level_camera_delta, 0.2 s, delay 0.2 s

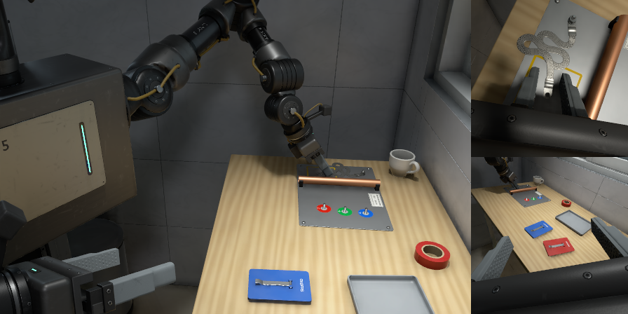R -117 343 389, 72 23 65, 68 -36 -63, 110. L 232 558 1004, 57 82 6, 11 0 -99, 30. Camera 1376, 0 46 89, 100 0 0

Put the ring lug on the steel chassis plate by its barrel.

R500500500 L493465499500500500500
